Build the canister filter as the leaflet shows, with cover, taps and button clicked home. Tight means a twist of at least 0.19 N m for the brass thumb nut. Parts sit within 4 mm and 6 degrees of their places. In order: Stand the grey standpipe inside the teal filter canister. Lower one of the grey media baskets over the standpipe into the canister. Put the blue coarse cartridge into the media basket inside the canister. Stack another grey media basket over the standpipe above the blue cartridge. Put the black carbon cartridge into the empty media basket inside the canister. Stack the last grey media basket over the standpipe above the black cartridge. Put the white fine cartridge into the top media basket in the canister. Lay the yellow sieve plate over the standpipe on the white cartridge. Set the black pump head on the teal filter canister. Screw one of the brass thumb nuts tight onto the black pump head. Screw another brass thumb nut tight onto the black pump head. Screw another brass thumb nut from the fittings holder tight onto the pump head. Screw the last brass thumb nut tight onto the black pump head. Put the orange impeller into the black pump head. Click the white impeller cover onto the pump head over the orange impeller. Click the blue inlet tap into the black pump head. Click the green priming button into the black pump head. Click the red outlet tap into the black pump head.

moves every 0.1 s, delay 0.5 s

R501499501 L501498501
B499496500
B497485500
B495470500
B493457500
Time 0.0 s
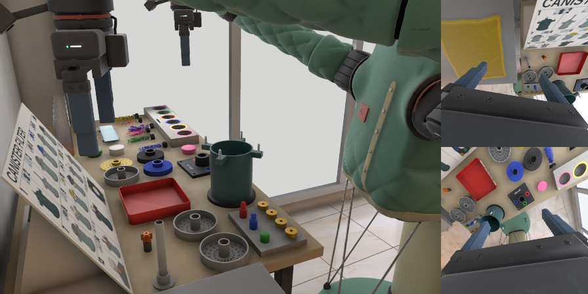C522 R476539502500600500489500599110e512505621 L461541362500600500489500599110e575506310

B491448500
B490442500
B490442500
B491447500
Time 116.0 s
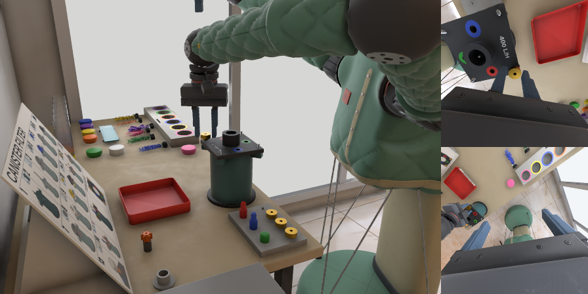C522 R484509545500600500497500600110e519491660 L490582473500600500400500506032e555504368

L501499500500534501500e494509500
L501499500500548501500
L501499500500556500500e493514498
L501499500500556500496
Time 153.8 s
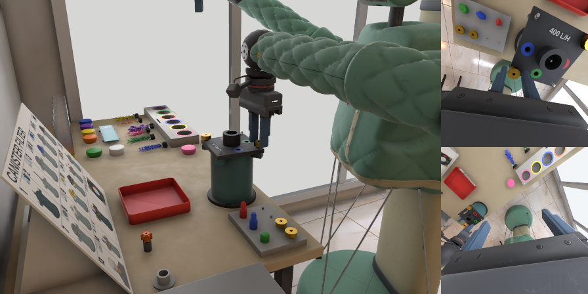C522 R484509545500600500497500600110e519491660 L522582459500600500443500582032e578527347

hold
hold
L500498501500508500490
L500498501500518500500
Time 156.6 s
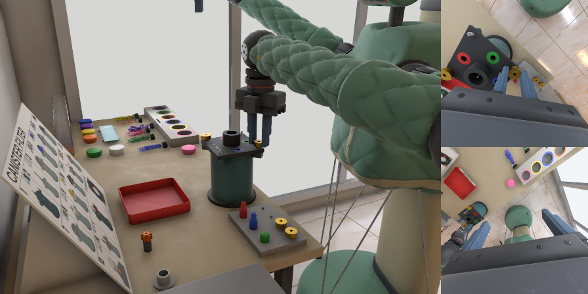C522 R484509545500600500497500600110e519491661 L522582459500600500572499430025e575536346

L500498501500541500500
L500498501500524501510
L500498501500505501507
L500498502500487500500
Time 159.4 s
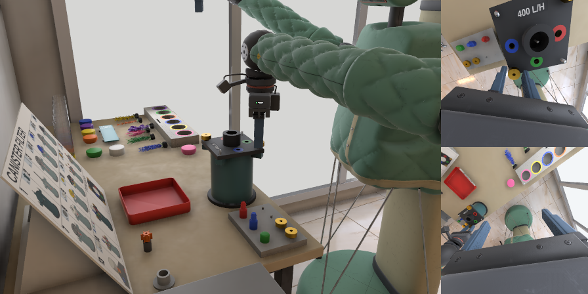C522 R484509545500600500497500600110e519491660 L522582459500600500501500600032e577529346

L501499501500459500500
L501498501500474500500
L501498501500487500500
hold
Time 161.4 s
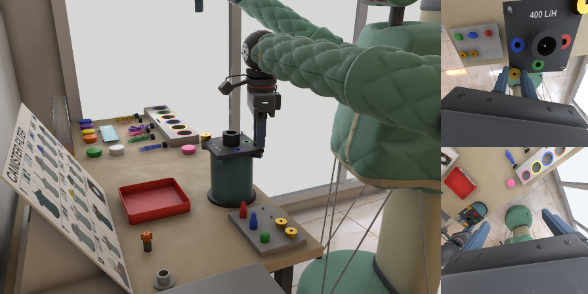C522 R484509545500600500497500600110e519491660 L522582459500600500504500600025e577530346

L500498502500558500500
L500498501500557501500e497506500
L500498501500558500500
L500498501500557500500
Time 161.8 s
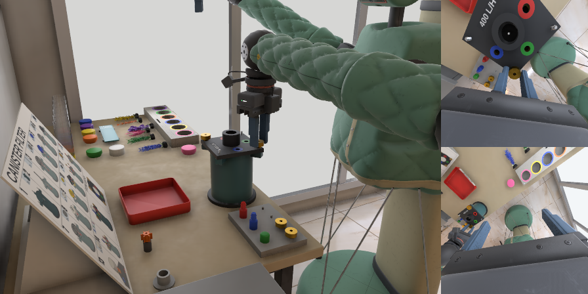C522 R484509545500600500497500600110e519491660 L522582459500600500576500565026e576532346

L500499501500556500500e497507499
L500499501501557501500
L500499502501558501500e497507501
L499499502500558501500
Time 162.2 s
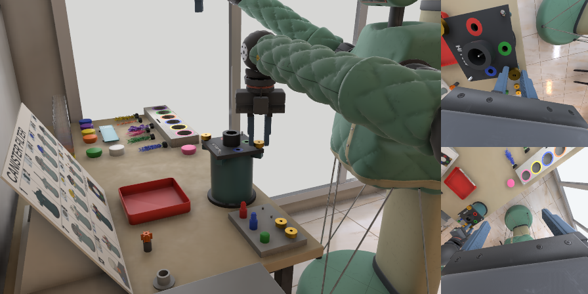C522 R484509545500600500497500600110e519491661 L522582459500600500599500486025e576535346

L499499502500558501500e495506502
L499499502501558501500
L499500502501555500500e497505501
L499500502500541501500
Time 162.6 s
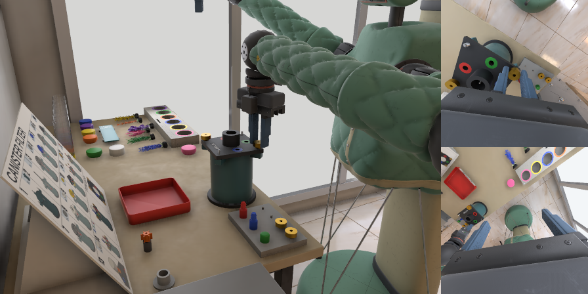C522 R484509545500600500497500600110e519491660 L522582459501600500565499424025e575537346

L499499502500525501510
L499499502500505501507
L499500502500487501500
L501499502500468500500
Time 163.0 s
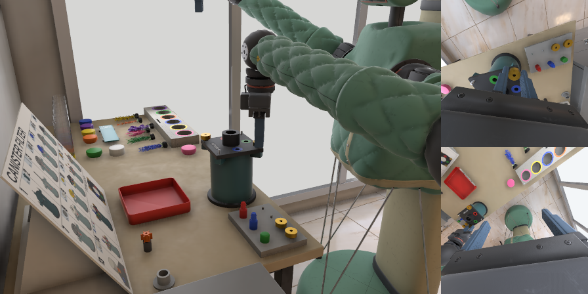C522 R484509545500600500497500600110e519491660 L522582459500600500475500403025e575540346

L502498501500453500500e500498499
L502498501500447500500
L501498501500445501500e500494501
L500498501500446500500
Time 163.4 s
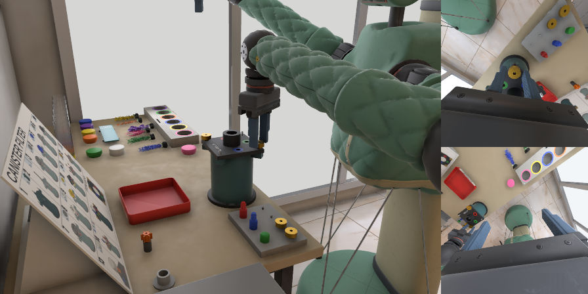C522 R484509545500600500497500600110e519491661 L522582459500600500441500419035e574540346

L501499501500445500500
L501499501500445500500e499494502
L501498501500445500500
L501498501500445500500
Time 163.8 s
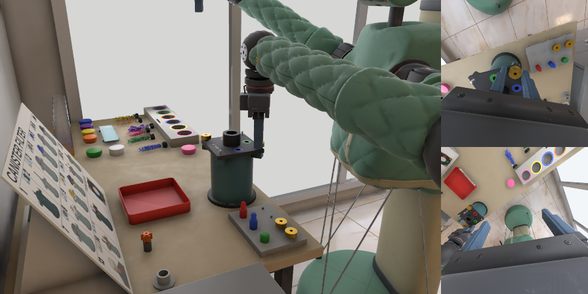C522 R484509545500600500497500600110e519491660 L522582459500600500497500400032e574539346

L501499501500446500500e498496502
L501499501500445500500
L501498501500445500500
L501498501500445500500e499494502
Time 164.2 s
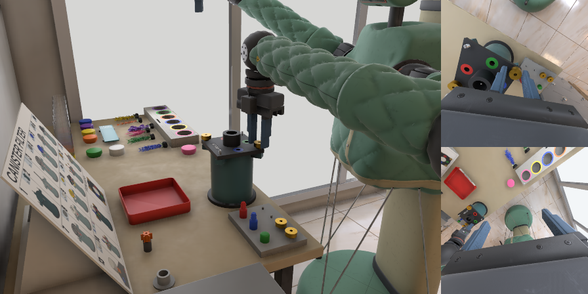C522 R484509545500600500497500600110e519491660 L522582459500600500570500428032e575537346

L501498501500445500500
L501498501500445500500
L501499501500444500500e498495502
L501499501500445499500
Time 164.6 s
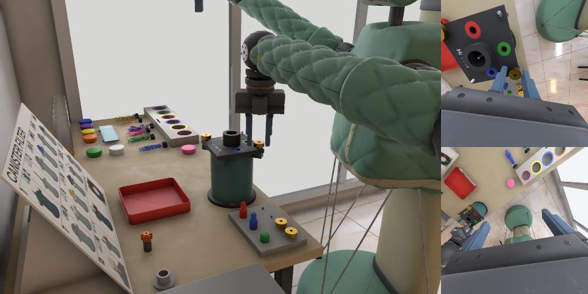C522 R484509545500600500497500600110e519491660 L522582459500600500600500500032e576534346

L501498501500446500500
L501498501500447500500e499494502
L501499501500445500500
L501498502500445500500
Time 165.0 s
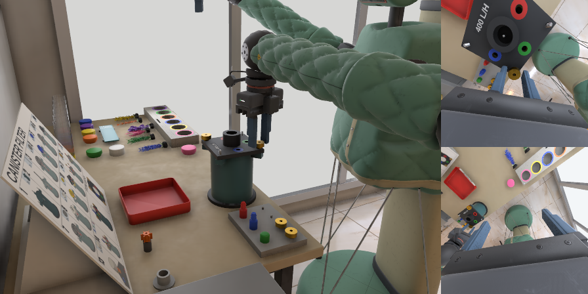C522 R484509545500600500497500600110e519491660 L522582459499600500569500572032e577532346

L501498502500446500500e498494502
L500498501500445500500
L501499501500447500500
L501499501500460500500e499496501
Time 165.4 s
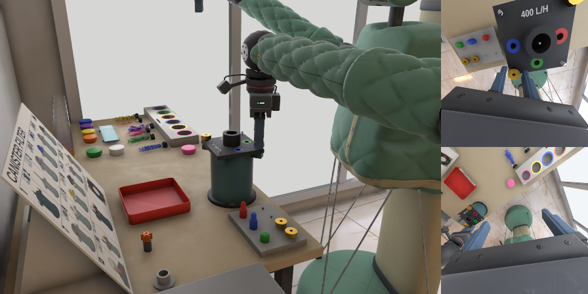C522 R484509545500600500497500600110e519491660 L522582459500600500496500600032e577529346

L501498501500475500500
L501498501500487500500
hold
hold
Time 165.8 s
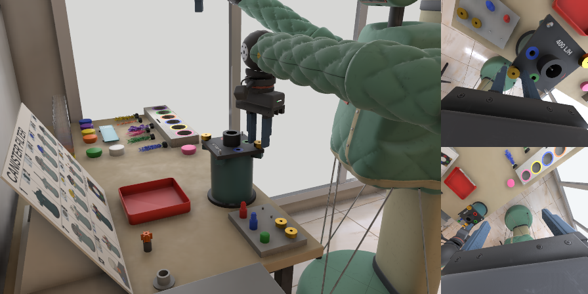C522 R484509545500600500497500600110e519491660 L522582459500600500432500573032e578527347

L501499501500508501500
L501499501500514501500
L501498501500517500500
L500498501500516500500
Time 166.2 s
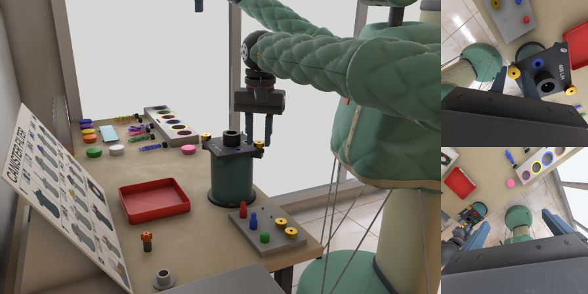C522 R484509545500600500497500600110e519491660 L522582459500600500404500529032e578525347

L500499501500510500500
L501499501
hold
L501498501499500500484
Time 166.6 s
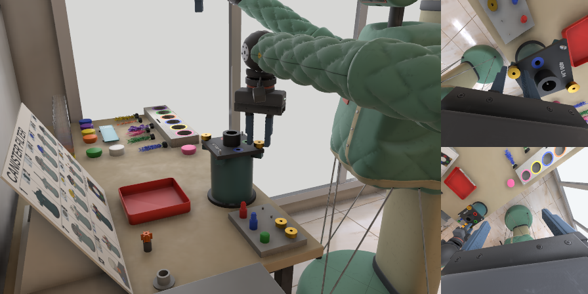C522 R484509545500600500497500600110e519491660 L522582459500600500408499538032e579526347

hold
hold
hold
L500498501500501500500
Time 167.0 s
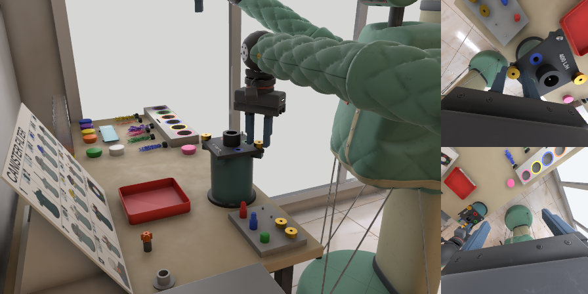C522 R484509545500600500497500600110e519491660 L522582459500600500414500552032e578527347

L500498502500508500500
L500498502500517500500e496501501
L500498501500533501500
L500499501500547501500e497505500
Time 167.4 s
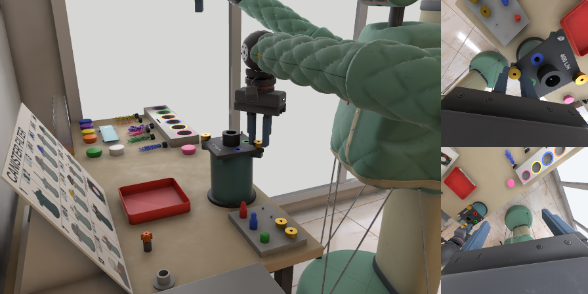C522 R484509545500600500497500600110e519491660 L522582459500600500415500552025e578527347

L500499501500553500500
L500498502500554500500e495505501
L500498502500556500500
L500498502500556500500
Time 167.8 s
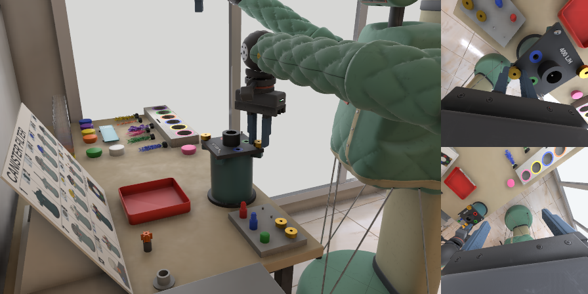C522 R484509545500600500497500600110e519491660 L522582459500600500421501562025e578527347

L500499502501556500500e496507500
L500499502501556501500
L500499502500555501500
L500498501500555500500e496507500
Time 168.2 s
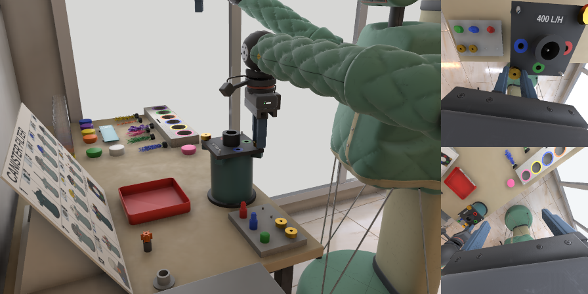C522 R484509545500600500497500600110e519491660 L522582459500600500491500600025e577529347

L500498501500555500500
L500498502500555501500e496505501
L500498502500555501500
L500498502501556501500
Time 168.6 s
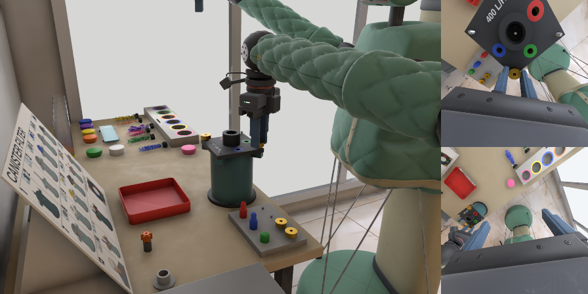C522 R484509545500600500497500600110e519491661 L522582459500600500566500575025e577531346

L500499502501555500500e497506500
L500499501500556500500
L500498501500554501500
L500498502500555501500e495508501
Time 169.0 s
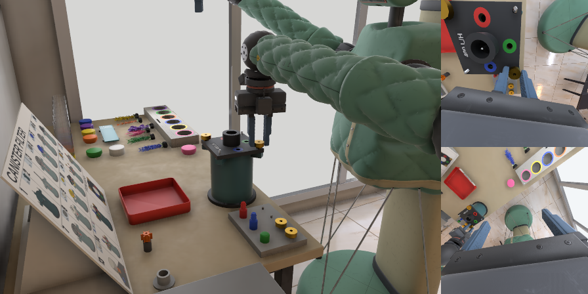C522 R484509545500600500497500600110e519491661 L522582459500600500600500504025e576534346

L500498502500554501500
L500498502500552501500e496505501
L500498501500541501500
L500498501500527500500
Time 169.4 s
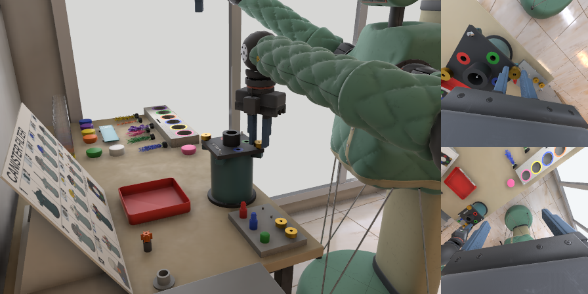C522 R484509545500600500497500600110e519491661 L522582459500600500572500431024e575536346

L500498501500520500500
L500498502500519500500
L500498502500519501500
L500498502500517501500e498502500
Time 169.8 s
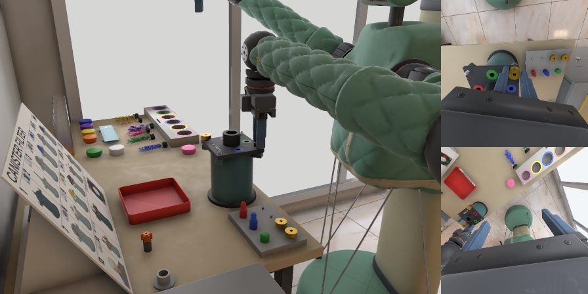C522 R484509545500600500497500600110e519491661 L522582459500600500505500400024e575539346

L500498501500511500500
hold
hold
hold
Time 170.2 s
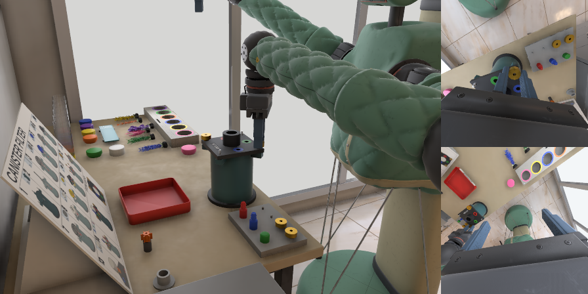C522 R484509545500600500497500600110e519491661 L522582459500600500478500402024e574540346

L500498502500507501500
L500498502500514501500
L500498502500517500500
L500498502500517500500e497501501
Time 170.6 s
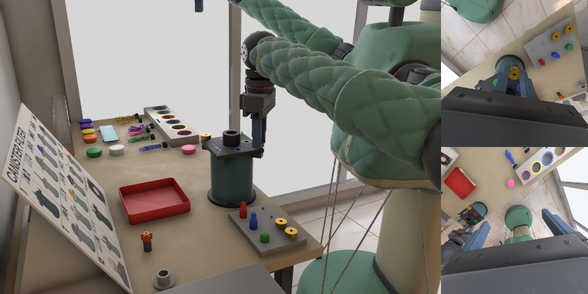C522 R484509545500600500497500600110e519491661 L522582459500600500463500407024e574540346

L500498502500517501500
L500498502501517501500
L500498501501514500500
L501498501500495500500
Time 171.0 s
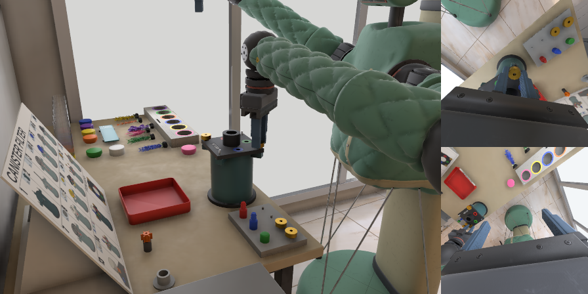C522 R484509545500600500497500600110e519491660 L522582459500600500451500413024e574541346

hold
hold
hold
hold
